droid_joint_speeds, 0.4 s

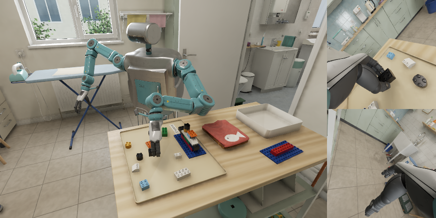R joints 48 117 -85 131 10 -14 82, 322 -467 -4, 0 0 -100, 100 0 0, 96, tips 15 -12 123, 21 106 124, 4 106 125. L joints 71 40 -53 100 31 -99 72, 615 277 79, 1 0 -100, -84 -54 -1, 26, tips 15 -25 125, 21 -65 125, 4 -66 125. Torso joints 197. Base. Camera 1133 554 604, -80 -36 -47, -40 92 -1

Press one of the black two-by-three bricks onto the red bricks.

[0.00, 0.00, 0.00, 0.00, 0.00, 0.00, 0.00, 0.00, 0.000, 0.000, 0.000, 0.000, 0.000, 0.000, 0.000, 0.000, 0.000, -0.21, 0.70, 0.39, 0.44, 0.37, 0.02, -0.11, 0.89, 0.000, 0.000, 0.000, 0.000, 0.000, 0.000, 0.000, 0.000, 0.000, 0.000, 0.000, 0.000, 0.000]
